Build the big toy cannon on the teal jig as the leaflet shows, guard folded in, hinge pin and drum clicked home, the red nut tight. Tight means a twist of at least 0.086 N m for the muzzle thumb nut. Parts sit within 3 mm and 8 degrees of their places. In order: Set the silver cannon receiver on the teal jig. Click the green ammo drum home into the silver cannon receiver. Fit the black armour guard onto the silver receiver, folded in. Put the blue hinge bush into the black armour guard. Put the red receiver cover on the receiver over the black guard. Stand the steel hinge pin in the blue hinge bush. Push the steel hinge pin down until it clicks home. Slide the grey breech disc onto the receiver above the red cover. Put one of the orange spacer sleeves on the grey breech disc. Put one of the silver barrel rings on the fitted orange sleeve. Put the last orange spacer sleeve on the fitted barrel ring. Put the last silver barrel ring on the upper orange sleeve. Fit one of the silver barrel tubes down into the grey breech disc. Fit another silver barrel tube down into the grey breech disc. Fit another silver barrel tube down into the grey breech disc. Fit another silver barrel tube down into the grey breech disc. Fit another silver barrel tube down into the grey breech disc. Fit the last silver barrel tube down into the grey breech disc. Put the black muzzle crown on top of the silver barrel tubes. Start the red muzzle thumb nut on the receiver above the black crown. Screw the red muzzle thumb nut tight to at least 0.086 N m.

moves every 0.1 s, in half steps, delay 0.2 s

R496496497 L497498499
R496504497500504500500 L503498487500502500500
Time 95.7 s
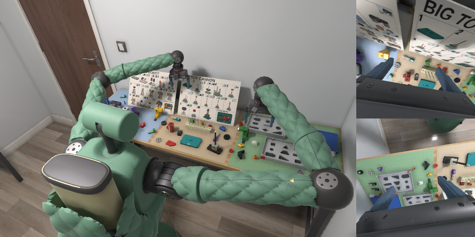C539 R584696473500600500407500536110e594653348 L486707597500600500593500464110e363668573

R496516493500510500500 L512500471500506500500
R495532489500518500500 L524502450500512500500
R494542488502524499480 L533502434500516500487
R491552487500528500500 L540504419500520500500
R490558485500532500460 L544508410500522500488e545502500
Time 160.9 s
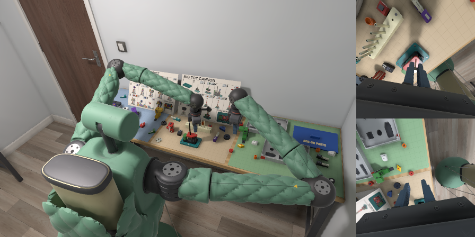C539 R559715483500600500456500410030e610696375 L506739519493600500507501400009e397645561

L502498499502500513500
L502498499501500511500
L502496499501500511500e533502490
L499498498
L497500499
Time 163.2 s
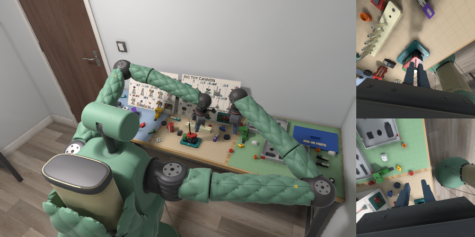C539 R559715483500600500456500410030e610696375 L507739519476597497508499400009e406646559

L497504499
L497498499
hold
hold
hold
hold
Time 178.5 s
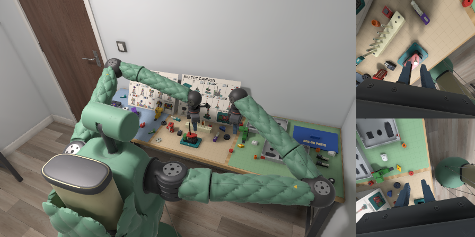C539 R559714483500600500456500410029e610697375 L505735518497600502507502400025e394644562

L498514496
hold
hold
L497496499500502500475
hold
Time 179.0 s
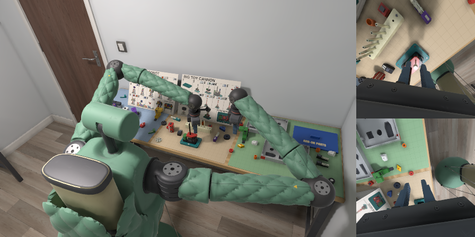C539 R559714483500600500456500410029e610697375 L505740519497600502507502400025e395647563

hold
hold
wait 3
L500498500496498502500
L501498502495498503500
hold
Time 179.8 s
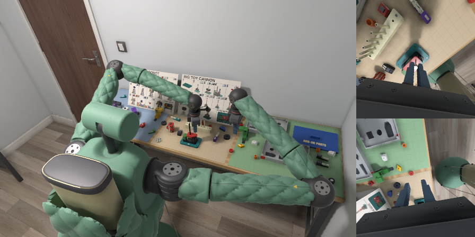C539 R559714483500600500456500410029e610697375 L505740519497600502507502400009e395647563

L500500500498500501500
L499506498
L499508498
L497510499
L497510499e512508501
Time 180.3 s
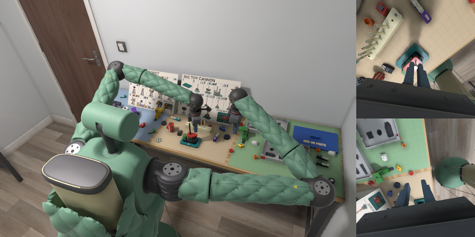C539 R559714483500600500456500410029e610697375 L506740519494600499507499400009e396649563

L497510499
L499510498
L497514499
L497516499
L497518499
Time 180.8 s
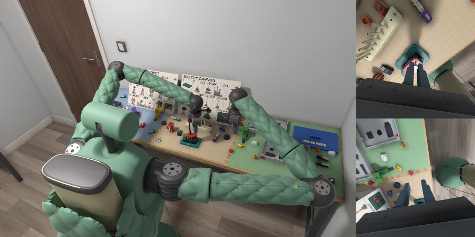C539 R559714483500600500456500410029e610697375 L506742519494600499507499400009e397649563

L497516499
L497514499
L497514499
L497514499
L497514499
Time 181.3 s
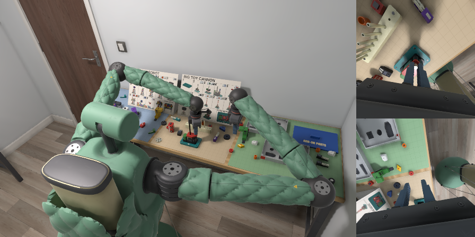C539 R559715483500600500456500410029e610697375 L506745519494600498507499400009e397651564

L497514499
L497512499
L497510499
hold
hold
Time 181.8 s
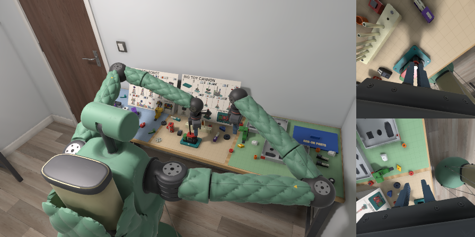C539 R559714483500600500456500410029e610697375 L506747519494600498507499400009e398652564

R510510497 L497506499
R521526494 L497502499
R537542490 L497500499
R547554487 L497498499502500499512
R556564487
R561570487 L497496499
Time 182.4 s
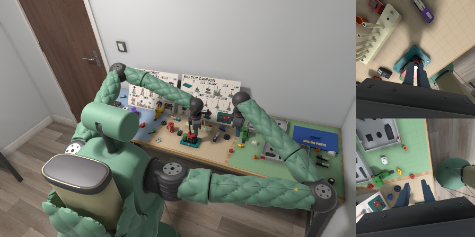C539 R564720482500600500456500410029e609697369 L506747519494600498507499400009e398652564

R564572485 L496482505501498502500
R563572483 L492466515499496503500
R555570485 L486458534500494504500e487486497
R542564490 L477462552499490507505e481486498
R527556495 L467472573499486512500e475498504
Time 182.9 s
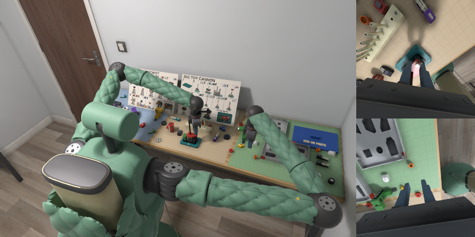C539 R581740478499600500456499410029e605696355 L506744521493600499509499400021e396651564

R511540499 L459486582498484514508e475508508
R504522498 L450494586497482515500e469508509
L443498581497482515505e471510508
L435504576497480515500e467514510
L431508571497480515506e467516510
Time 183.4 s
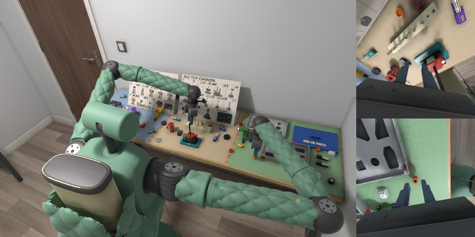C539 R588754476500600500456500410029e604696351 L497738540483598496522499402033e387648565

L423512564497482515500e463518510
R497498499 L419514557497482515505e460518509
L415514548494482514500e457518508
L409516542494480514506e453518508
L407520534493482513500e452518507
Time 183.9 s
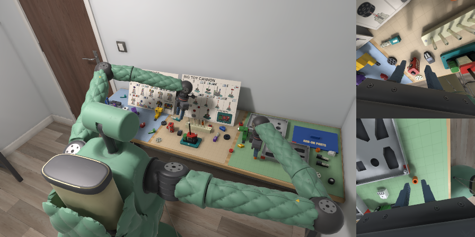C539 R588754476500600500456500410029e604696351 L479741560471595488539500408049e374651568

L408522527493484513500
L421528518494486510500
L432536512496488509500
L456538507e490526507
L479534502499498503500e505518506
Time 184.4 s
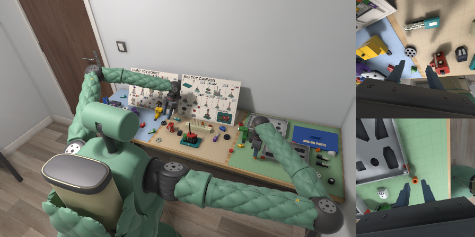C539 R588754476500600500456500410029e603695351 L455748569463590477554500416055e357655570

L493518499
hold
hold
hold
hold
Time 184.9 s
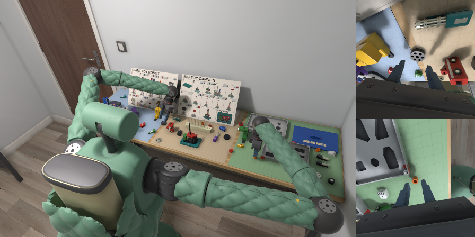C539 R588754476500600500456500410029e603695351 L449755571461588474556501417055e354658570

L500506500
L500516500
L500524500
L500526500
L500524500
L497516499
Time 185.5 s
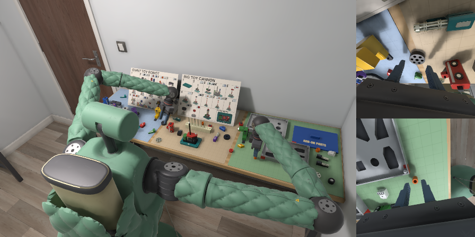C539 R588754476500600500456500410029e603695351 L450758571461588474556501417055e355660571

L496508497
hold
L499498498
L500498500500500500479
hold
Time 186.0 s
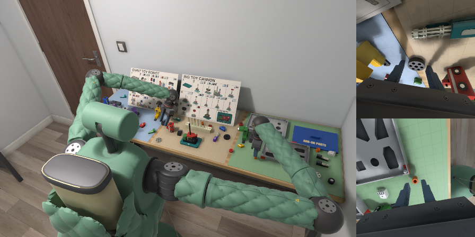C539 R588754476500600500456500410029e603695351 L450763571461588474556501417055e356663572

L497498499
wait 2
L497498499500500500492
L497488499
L499470498e510488497
L504450494e508476494
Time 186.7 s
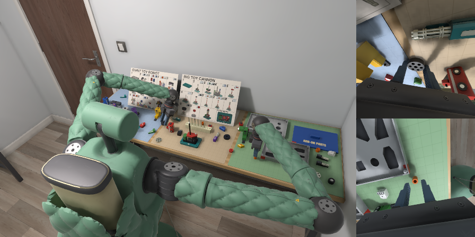C539 R588754476500600500456500410029e603695351 L450763571461588474556501417041e356663572

L511432486e512470492
L522424473500502500500e521468492
L537422459500504500500e534466492
L548432449500504500500e548470493
L557438440498504501500e557474493
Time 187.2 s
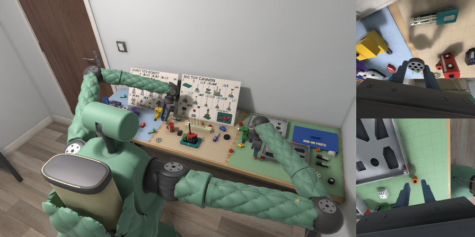C539 R588754476500600500456500410029e603695351 L453749568461588475555501417041e356655569

L560446433498504501500e563478492
L560450433500506500500e567478490
L560448433500506500500e569476490
L560450433499504498500e568478488
L560450433499504498500
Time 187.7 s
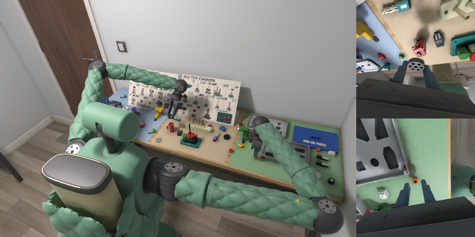C539 R588754476500600500456500410029e603696351 L468734551459588477551501414041e370646566

L559450436500506500500
L561450435500506500500e576482481
L562452432500506500500e577482479
L558460437e572486479
L551474442499504498500e569494481
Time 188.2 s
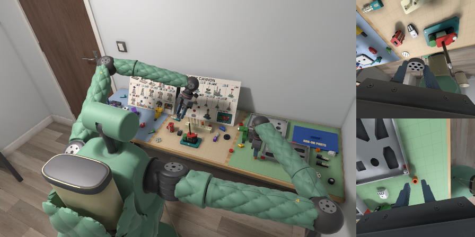C539 R588754476500600500456500410029e604696351 L484720533458588479547501412041e386638561

L535496459
L519516477
L505520493500500500500
L499510498
hold
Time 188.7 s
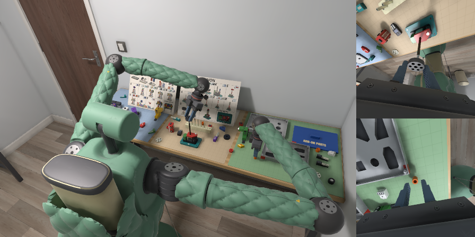C539 R588754476500600500456500410029e604696351 L496717520458588480544501410041e399636556

L496498497
hold
hold
hold
L497500499
